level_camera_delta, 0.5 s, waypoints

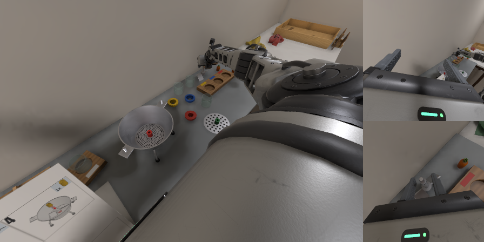R 137 437 786, -11 70 70, 99 0 16, 40. L -408 -46 -152, -7 8 99, 99 16 6, 110. Base. Head -46 52. Camera 514, 0 79 61, 100 0 0

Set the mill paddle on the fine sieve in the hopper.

R500500500499500500467 L501500500 B500500500 E500500
